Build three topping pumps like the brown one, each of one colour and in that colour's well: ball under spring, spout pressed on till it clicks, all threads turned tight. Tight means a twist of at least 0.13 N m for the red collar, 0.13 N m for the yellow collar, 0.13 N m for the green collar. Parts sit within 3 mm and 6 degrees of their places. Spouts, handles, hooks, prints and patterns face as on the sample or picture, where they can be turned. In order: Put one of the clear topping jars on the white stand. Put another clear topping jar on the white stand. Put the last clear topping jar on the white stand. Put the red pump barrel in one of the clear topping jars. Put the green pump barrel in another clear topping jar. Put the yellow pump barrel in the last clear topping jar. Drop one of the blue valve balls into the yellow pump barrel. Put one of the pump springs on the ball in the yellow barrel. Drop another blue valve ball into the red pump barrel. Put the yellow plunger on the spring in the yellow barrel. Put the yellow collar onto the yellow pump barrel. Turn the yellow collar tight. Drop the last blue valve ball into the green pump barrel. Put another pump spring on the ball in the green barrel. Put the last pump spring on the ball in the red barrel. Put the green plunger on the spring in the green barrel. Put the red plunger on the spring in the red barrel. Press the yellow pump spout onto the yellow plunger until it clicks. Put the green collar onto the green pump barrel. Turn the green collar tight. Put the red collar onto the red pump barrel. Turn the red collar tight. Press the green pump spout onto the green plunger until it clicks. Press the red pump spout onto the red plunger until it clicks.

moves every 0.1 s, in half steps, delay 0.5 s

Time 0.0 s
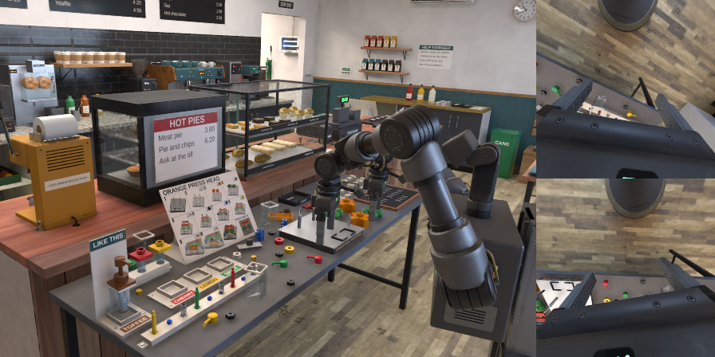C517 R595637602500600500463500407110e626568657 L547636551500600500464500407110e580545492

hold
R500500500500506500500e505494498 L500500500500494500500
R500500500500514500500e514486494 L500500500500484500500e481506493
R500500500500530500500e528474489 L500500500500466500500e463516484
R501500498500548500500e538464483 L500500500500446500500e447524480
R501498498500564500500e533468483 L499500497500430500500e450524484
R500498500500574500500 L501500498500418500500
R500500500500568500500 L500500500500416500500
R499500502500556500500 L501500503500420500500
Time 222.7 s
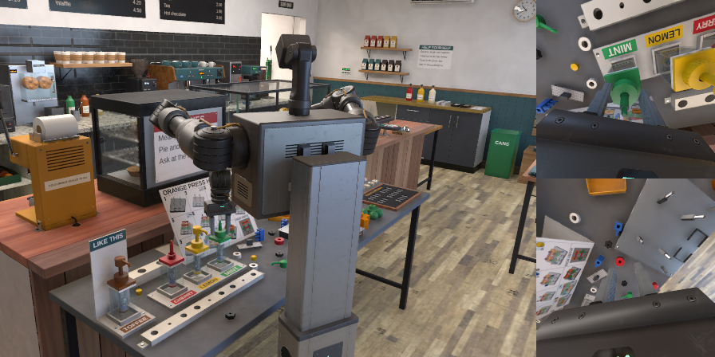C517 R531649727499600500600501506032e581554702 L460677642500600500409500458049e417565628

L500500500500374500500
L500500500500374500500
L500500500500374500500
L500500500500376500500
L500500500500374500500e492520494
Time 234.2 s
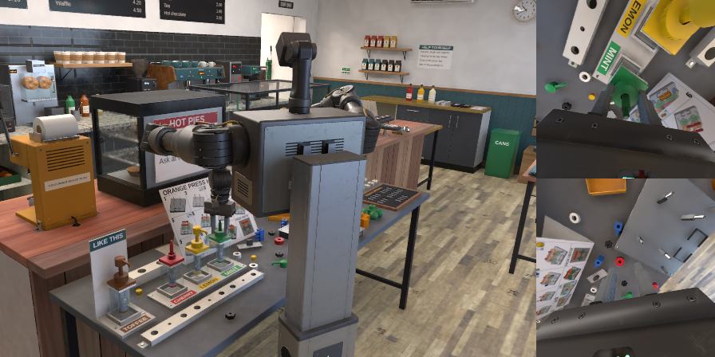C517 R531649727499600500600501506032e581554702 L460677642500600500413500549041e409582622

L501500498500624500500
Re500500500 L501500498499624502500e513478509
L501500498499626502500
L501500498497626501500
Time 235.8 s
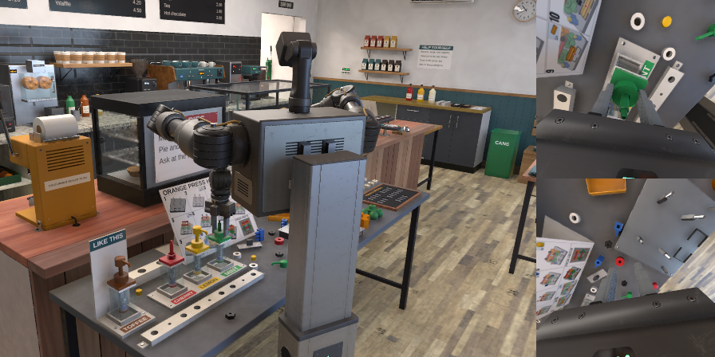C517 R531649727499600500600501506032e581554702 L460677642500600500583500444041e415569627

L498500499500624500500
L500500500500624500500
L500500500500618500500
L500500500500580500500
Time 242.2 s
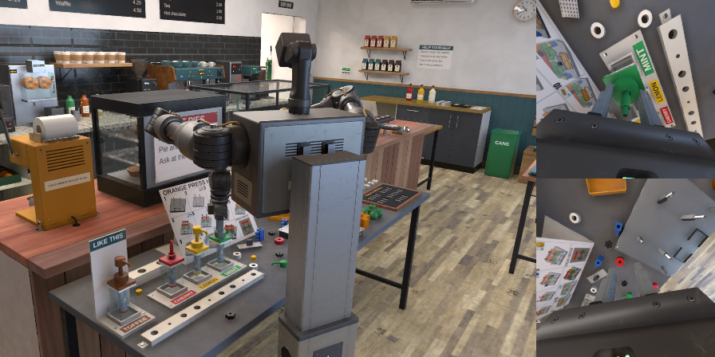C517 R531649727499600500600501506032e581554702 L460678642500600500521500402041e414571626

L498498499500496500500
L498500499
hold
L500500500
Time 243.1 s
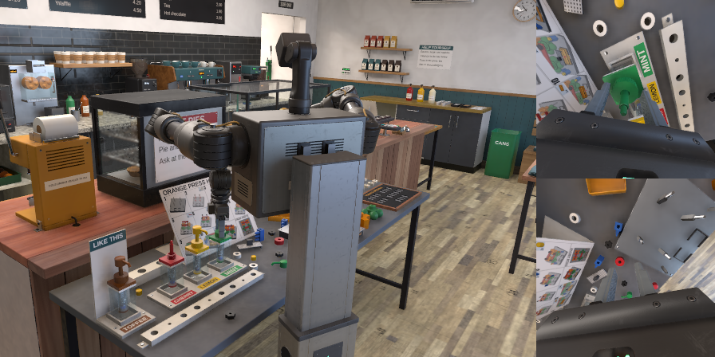C517 R531649727499600500600501506032e581554702 L460677642500600500528500404053e414571626

L500450500
L501430498
L501416498
L501416498
L500434500
L498456499
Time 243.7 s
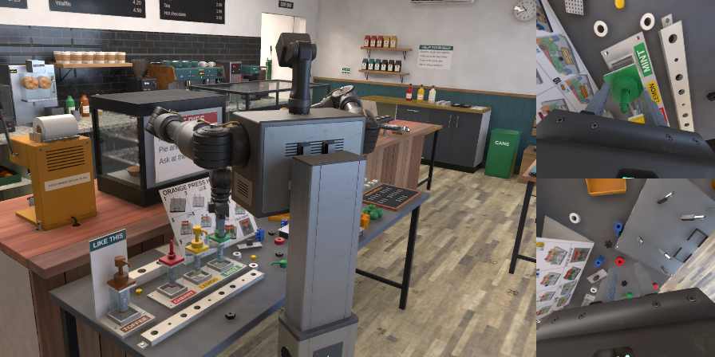C517 R531649727499600500600501506032e581554702 L460675642500600500528501404053e413570626

L500480500
L500494500
hold
hold
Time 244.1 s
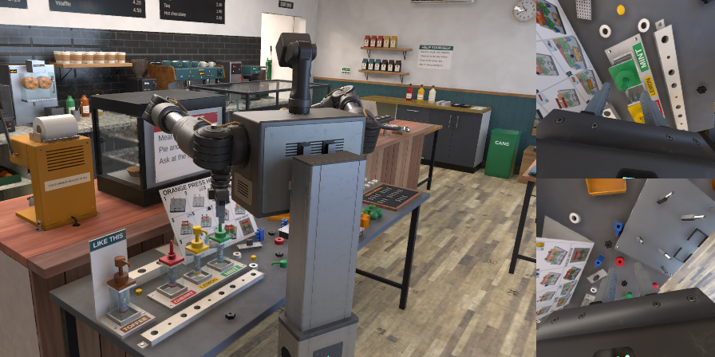C517 R531649727499600500600501506032e581554702 L460661642500600501528501404053e412558624

hold
B498500503
B494500511
B487500525
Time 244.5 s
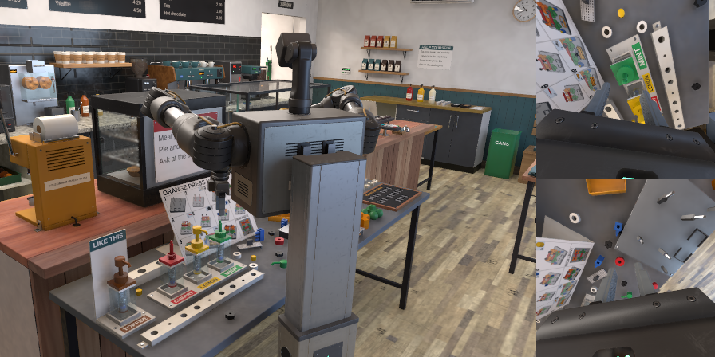C517 R531649727499600500600501506032e581554702 L460655642500600500528500404053e412554623

R497498496 L498498495 B479499539
B472499552
R496494491 B466498563
L499498493 B462497570
L500498496500500500500 B459497576
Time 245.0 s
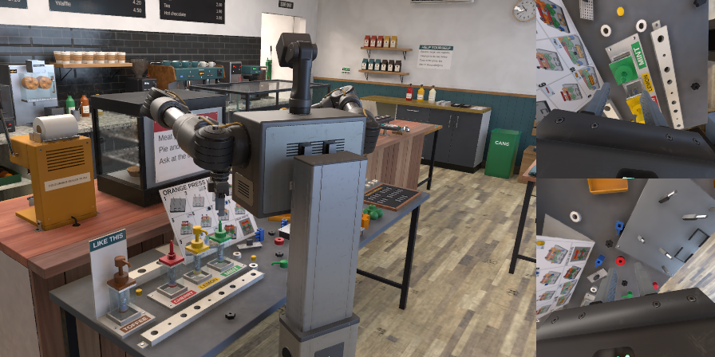C517 R529650727499600500600501508032e580554701 L460655640500600500530500405053e412554621

R501500498 B457497579
R502500501 B455496581
B455496581
B457496577
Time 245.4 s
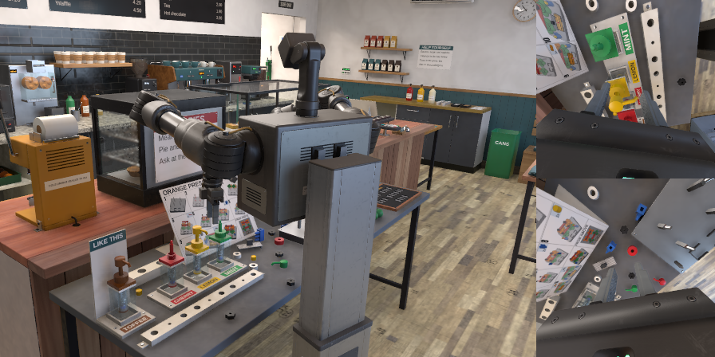C517 R510650714499600500597501523032e567554698 L455655617500600500544500410053e410554596

B460497570
B464497563
L502502505 B469498553
R502504505 B475498543
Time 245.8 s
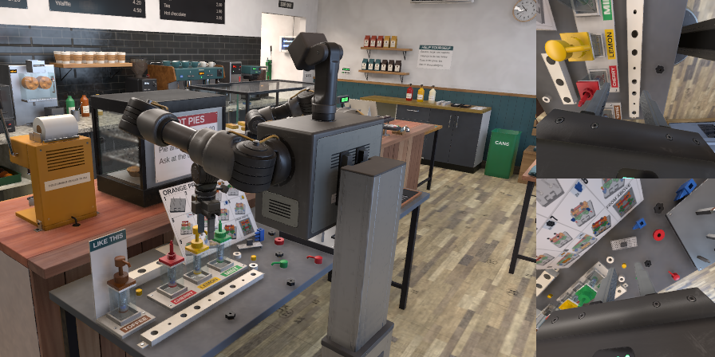C517 R486650690499600499590501544032e545554687 L455655583500600500563500423053e416554553

B481499531
R500502504 L498500504 B489499519
R500502504
R499502506 L497500505
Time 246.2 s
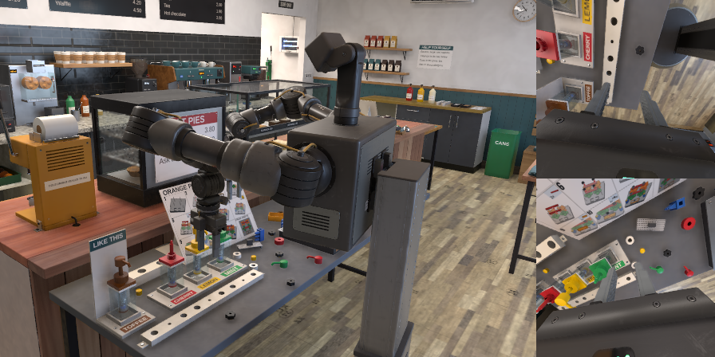C517 R470649664499600500579501562032e528554674 L461655553500600500578500437053e430554515

hold
hold
hold
hold
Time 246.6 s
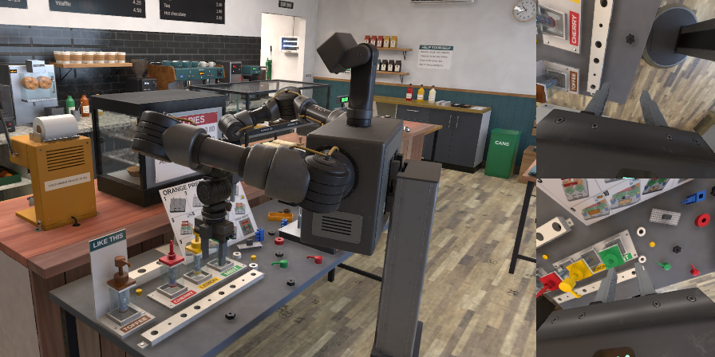C517 R467649654499600500574501568032e521554666 L466655543499600500582501443053e440554498

R509506505500504500500 L499494493 B500500500
R516518517500510500500 L494488490
R534536535500520500500 L488480480
R550548548500528500500 L486474475
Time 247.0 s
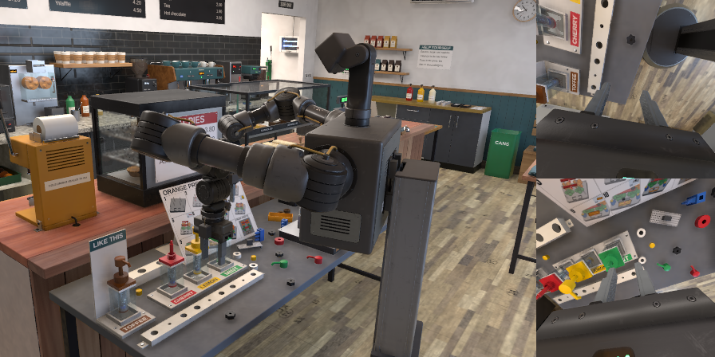C517 R466650655500600499574501568032e521554666 L465655544500600500582500443053e440554498

R565558558500534500500 L487474473
R569564562500538500500 L492480480
R571568568500538500500 L496490489
R570570569500540500500
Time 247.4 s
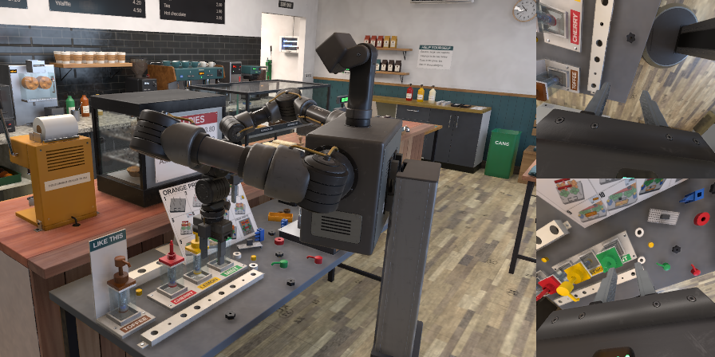C517 R468651656499600500576501564032e522555667 L465653542500600500582500443053e440553497

R570570569500540500500
R569570567500540500500e553538524
R570568565500538500500
R572568566501538498500
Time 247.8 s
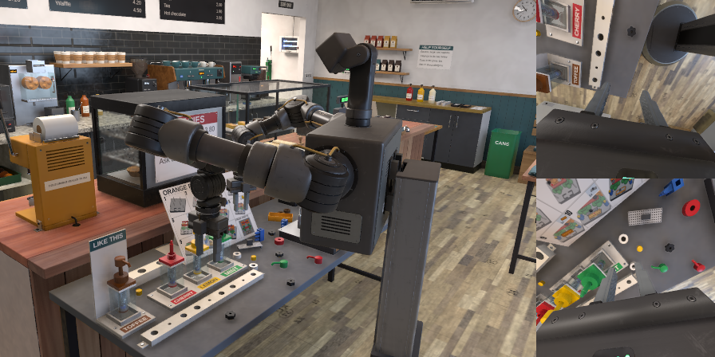C517 R480663667499600499589501545032e532562674 L463649537500600500582500443053e439549491

R572568566501540498500 L499500497
R571568568502540501500
R571568568502540501500
R570568565502538501500
